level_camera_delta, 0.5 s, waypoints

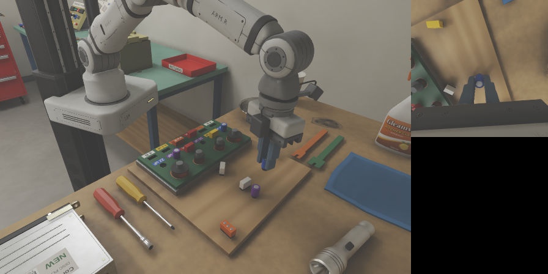R 138 350 441, 0 100 -1, 49 -1 -87, 16. Camera 443, 1 55 83, 100 -2 0

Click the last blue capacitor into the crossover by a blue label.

R312489537501521500484
